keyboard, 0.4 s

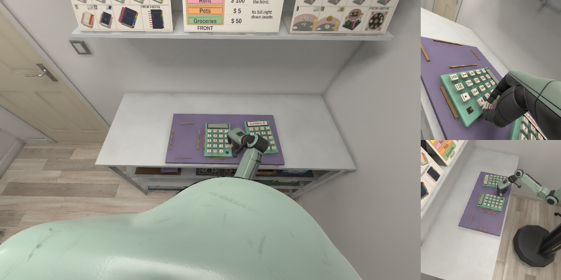R 125 822 478, -4 100 9, -42 -10 90, 7, tips 20 38 149, 22 74 150, 8 54 76, -13 52 68. Base. Camera 1754, 0 85 53, 100 0 0

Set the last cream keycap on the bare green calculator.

> a11 s10 q17 x7 thumb 0 1 0 index 0 -2 -1
